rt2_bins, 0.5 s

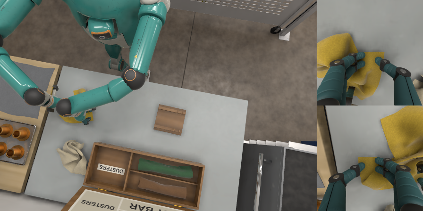R 509 -164 867, 0 0 -100, -13 99 0, 22, tips 0 -20 145, 12 19 146, -12 19 146. L 526 -29 867, 1 0 -100, 93 37 0, 22, tips 0 20 146, 12 -19 146, -12 -19 146. Base. Camera 558 356 1804, -16 -3 -99, -20 98 0

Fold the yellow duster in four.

0 127 133 128 128 128 128 239 128 132 128 128 124 128 128 125 128 124 127 129 128 128 128 245 128 123 128 128 131 128 128 132 127 128 128 128
